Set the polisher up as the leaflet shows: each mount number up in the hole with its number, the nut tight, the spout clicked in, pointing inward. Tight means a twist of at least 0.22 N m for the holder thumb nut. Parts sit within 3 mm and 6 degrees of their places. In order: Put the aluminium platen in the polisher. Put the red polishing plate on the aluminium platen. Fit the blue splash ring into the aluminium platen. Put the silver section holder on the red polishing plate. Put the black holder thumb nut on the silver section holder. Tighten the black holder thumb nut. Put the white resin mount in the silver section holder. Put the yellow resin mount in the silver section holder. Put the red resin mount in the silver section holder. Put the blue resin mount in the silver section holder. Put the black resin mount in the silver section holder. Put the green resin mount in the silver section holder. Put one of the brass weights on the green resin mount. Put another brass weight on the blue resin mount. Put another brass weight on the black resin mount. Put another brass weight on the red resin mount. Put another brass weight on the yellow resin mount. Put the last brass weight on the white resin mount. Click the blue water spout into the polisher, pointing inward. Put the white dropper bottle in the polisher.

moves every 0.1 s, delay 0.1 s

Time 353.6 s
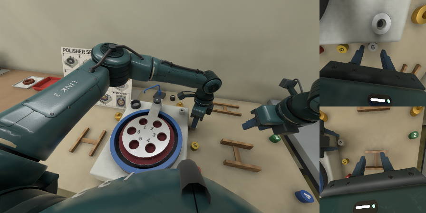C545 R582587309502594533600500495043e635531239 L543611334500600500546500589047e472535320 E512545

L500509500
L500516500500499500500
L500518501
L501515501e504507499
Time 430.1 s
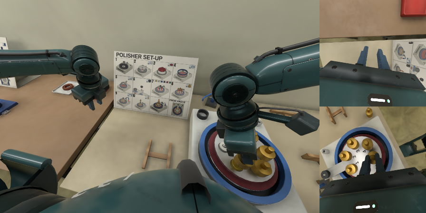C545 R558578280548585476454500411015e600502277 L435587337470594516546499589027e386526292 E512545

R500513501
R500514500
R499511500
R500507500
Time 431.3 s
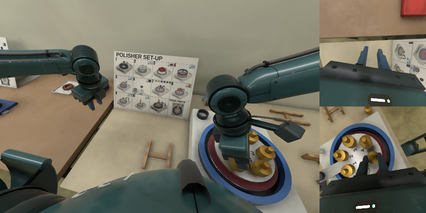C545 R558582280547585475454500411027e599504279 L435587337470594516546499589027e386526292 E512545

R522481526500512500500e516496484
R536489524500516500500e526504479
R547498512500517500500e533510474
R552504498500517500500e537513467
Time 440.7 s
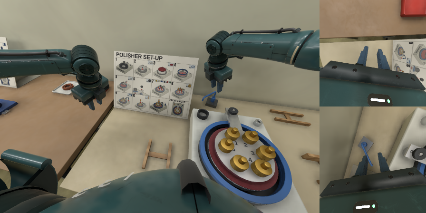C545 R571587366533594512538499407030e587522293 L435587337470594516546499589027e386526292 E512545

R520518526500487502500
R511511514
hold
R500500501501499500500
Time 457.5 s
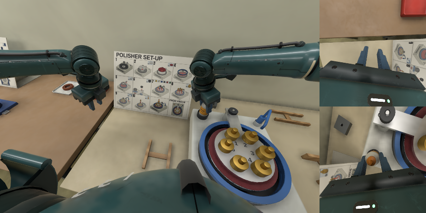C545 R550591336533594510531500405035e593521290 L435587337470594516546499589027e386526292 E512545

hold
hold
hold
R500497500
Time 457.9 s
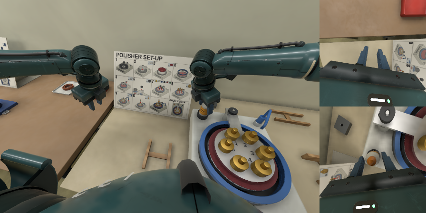C545 R550591336533594510531500405050e593521290 L435587337470594516546499589027e386526292 E512545

R500483500
R500467500
R500457499
R501455496500500500530e502477490
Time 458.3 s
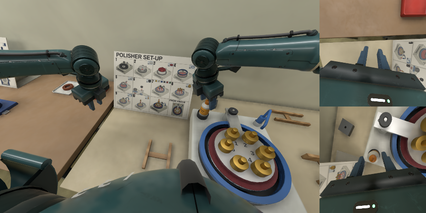C545 R550582336533594510531500405050e593518289 L435587337470594516546499589027e386526292 E512545

R506461484e509478485
R510470471e518482481
R513479463e523487478
R514484461e524490477
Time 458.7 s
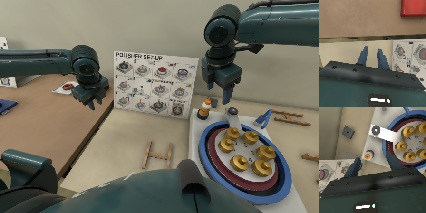C545 R553567328533594511531500405077e597510283 L435587337470594516546499589027e386526292 E512545

R513488465e521493479
R510491472
R506496484
R502499494
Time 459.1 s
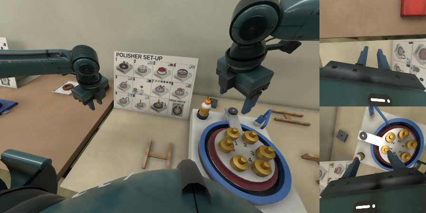C545 R558562315533594511531500405080e606506275 L435587337470594516546499589027e386526292 E512545

hold
hold
hold
hold
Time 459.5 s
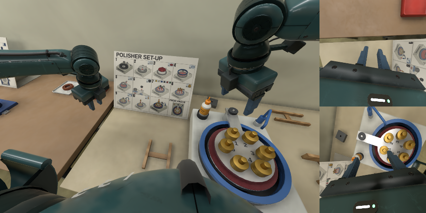C545 R558562314533594510531500405080e607506274 L435587337470594516546499589027e386526292 E512545

hold
hold
hold
hold
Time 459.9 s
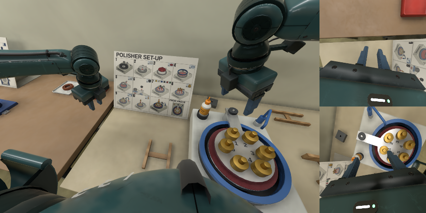C545 R558562314533594510531500405080e607506274 L435587337470594516546499589027e386526292 E512545

hold
hold
hold
hold
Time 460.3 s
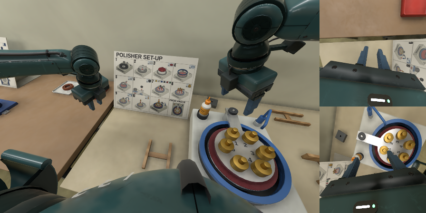C545 R558562314533594510531500405080e607506274 L435587337470594516546499589027e386526292 E512545

done
